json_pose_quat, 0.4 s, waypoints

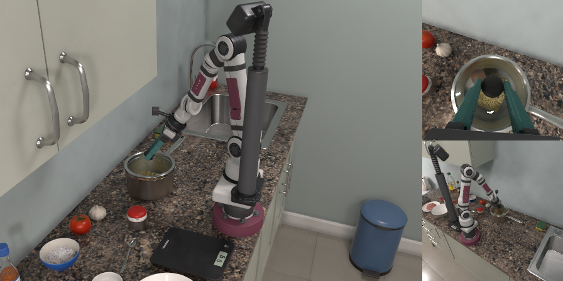R 349 -64 150, 57 14 -81, 25 -97 0, 40. Camera -249 1157 949, 26 -84 -48, -95 -32 4
{"arm": {"position": [0.349, -0.064, 0.150], "rotation": [0.037, -0.944, -0.119, -0.307], "gripper": 0.040}}

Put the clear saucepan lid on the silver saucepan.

{"arm": {"position": [0.349, -0.064, 0.141], "gripper": 0.030}}
